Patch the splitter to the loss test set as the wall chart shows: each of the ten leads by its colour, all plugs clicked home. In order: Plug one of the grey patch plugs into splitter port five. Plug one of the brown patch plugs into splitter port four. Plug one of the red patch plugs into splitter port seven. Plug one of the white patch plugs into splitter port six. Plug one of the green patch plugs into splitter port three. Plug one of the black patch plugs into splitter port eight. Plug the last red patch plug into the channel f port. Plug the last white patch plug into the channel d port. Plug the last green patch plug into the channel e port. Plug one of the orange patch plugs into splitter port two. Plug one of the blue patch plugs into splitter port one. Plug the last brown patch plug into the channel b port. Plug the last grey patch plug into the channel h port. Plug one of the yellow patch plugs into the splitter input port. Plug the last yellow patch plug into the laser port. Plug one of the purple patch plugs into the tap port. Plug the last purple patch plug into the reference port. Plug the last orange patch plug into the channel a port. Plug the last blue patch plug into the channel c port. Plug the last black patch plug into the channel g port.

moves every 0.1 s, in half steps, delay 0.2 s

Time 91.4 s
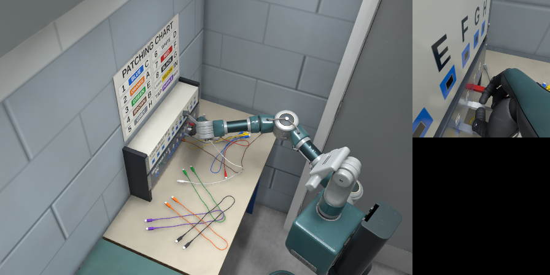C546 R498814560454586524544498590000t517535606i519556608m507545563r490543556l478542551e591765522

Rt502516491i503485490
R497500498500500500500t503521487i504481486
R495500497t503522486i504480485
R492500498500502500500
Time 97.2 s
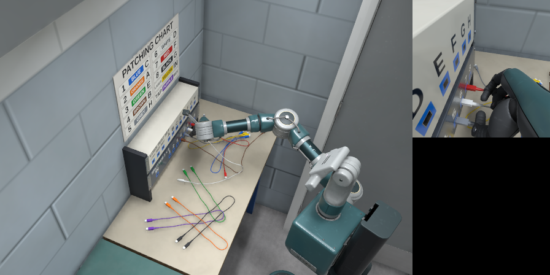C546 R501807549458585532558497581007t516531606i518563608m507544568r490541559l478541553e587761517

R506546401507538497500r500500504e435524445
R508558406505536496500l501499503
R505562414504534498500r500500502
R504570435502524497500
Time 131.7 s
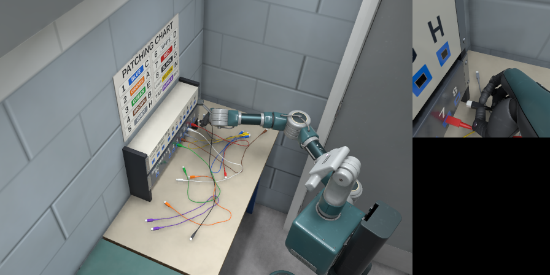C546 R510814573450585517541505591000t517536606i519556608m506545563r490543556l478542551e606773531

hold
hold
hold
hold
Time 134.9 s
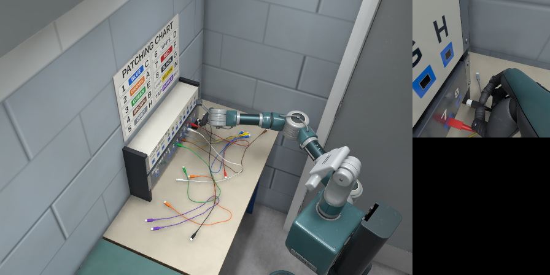C546 R508814574452586520542502591000t518535606i519556608m506545563r490543556l478542551e603773529

hold
hold
hold
hold
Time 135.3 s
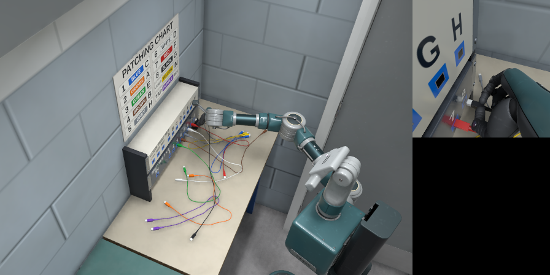C546 R507815575453586520541501591000t518535606i519556608m506545563r490543556l478542551e601773528

hold
hold
hold
R498498499
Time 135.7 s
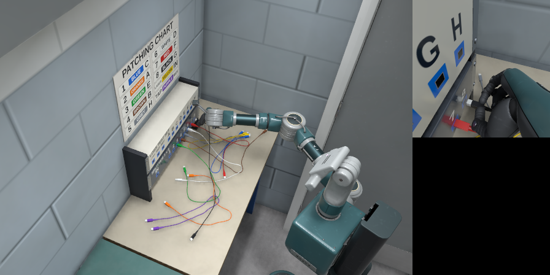C546 R507815575453586520541501591000t518535606i519556608m506545563r490543556l478542551e601773528

R496498500
R494498499
R494498499
R494498499
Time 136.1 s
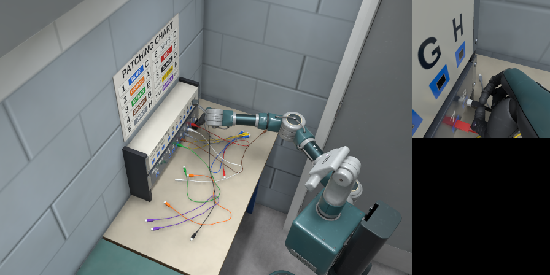C546 R506815575453586520542501591000t518535606i519556608m506545563r490543556l478542551e600773528

Rt501507497
R496500500
Rt501509496i501492496
Rt502510495i501491495
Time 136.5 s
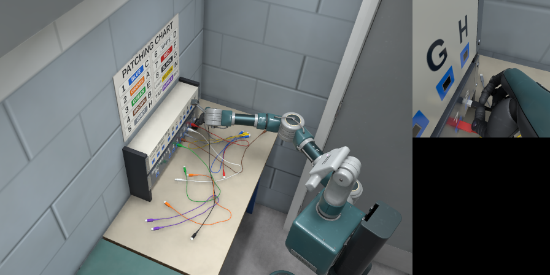C546 R505814575453586520542501591000t518535606i519556608m506545563r490543556l478542551e600774528

Rt502511494i501490494
Rt502513494i502488493
Rt503514493i503487492
hold
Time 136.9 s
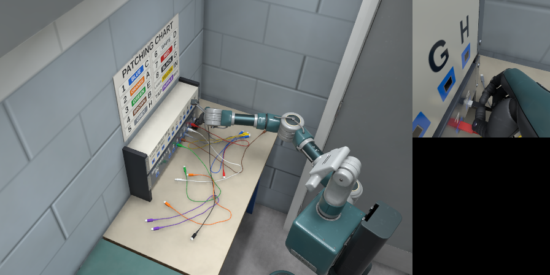C546 R505814576453586520542501591000t517536606i518556608m506545563r490543556l478542551e599774527

hold
hold
hold
R498498496500502500500t503516491i503485490
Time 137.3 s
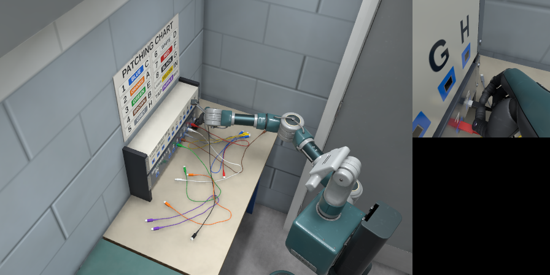C546 R505815576453586520542501591000t517536606i518557608m506545563r490543556l478542551e599774527

R496498495t504520487i505481486
R493498496500502500500t504521486i505480485
R492498498502504501500t504522486
R492498498i505479485
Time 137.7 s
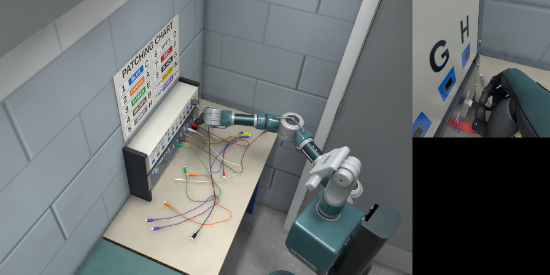C546 R505814575453586520543502590000t517536606i519557608m506545563r490543556l478542551e598774527

R491498499501504498500
R489498498
R488498497500502500500
R488500497
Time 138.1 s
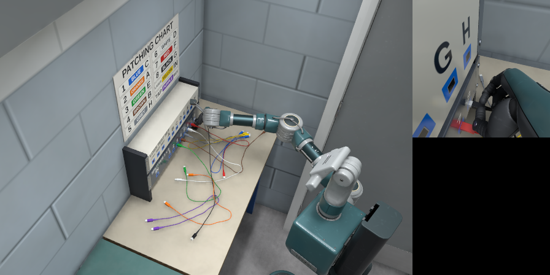C546 R504814576454586522545501589000t517536606i518557608m506545563r490543556l478542551e597774526

R488500497
R485500498
R485500498
hold
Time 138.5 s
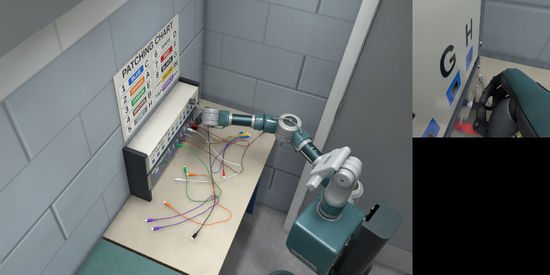C546 R504814576454586523546501589000t516536606i518557609m506545563r490543556l478542551e595774525

hold
hold
hold
hold
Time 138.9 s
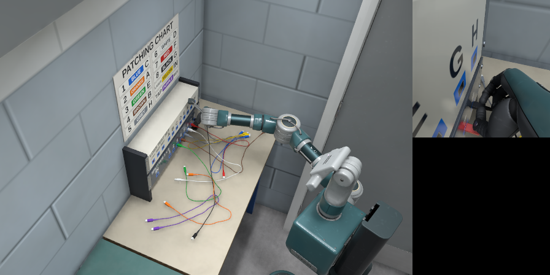C546 R503814576454586523546501589000t516536606i518557609m506545563r490543556l478542551e595774525

hold
hold
R491500495
R493500496
